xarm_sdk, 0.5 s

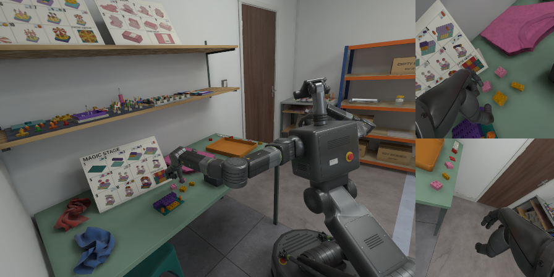R 449 -300 134, 0 0 -100, 100 0 0, 44, tips 15 17 125, 24 76 125, 6 76 125, -10 40 66, -21 39 60. L 333 704 71, 1 -7 -100, -95 -32 1, 31, tips 15 -16 108, 15 -80 113, 7 -44 74, -10 -40 66, -21 -39 59. Base. Camera -637 842 648, 89 -30 -34, -35 -93 -9
right.set_servo_cartesian([448.8, -300.2, 133.5, 179.8, 0.2, 89.9])
right.set_gripper_position(390)
right.move_thumb(15.1, 17.1, 124.5)
right.move_index(23.7, 76.2, 125.3)
right.move_middle(5.8, 76.1, 125.1)
right.move_ring(-9.9, 40.0, 66.0)
right.move_little(-21.5, 38.6, 59.6)
left.set_servo_cartesian([332.5, 703.9, 71.2, 179.5, -4.2, -71.5])
left.set_gripper_position(273)
left.move_thumb(15.5, -15.8, 108.3)
left.move_index(15.1, -79.8, 113.3)
left.move_middle(6.6, -43.5, 74.3)
left.move_ring(-10.2, -40.0, 66.0)
left.move_little(-21.1, -38.9, 59.4)
base.move(0.0, 0.0, 0.0)

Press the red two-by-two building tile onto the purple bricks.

right.set_servo_cartesian([449.0, -300.2, 133.4, 179.9, 0.1, 89.9])
right.set_gripper_position(389)
right.move_thumb(15.0, 17.3, 124.5)
right.move_index(23.2, 75.9, 125.3)
right.move_middle(5.8, 75.8, 125.1)
right.move_ring(-10.0, 40.0, 66.0)
right.move_little(-21.0, 39.1, 59.3)
left.set_servo_cartesian([389.7, 690.7, 72.4, 179.9, -0.1, -56.5])
left.set_gripper_position(159)
left.move_thumb(16.6, -24.7, 105.4)
left.move_index(16.5, -71.1, 107.1)
left.move_middle(6.6, -43.5, 70.6)
left.move_ring(-9.9, -40.5, 62.5)
left.move_little(-21.3, -39.6, 56.3)
base.move(0.2, -0.1, 0.0)
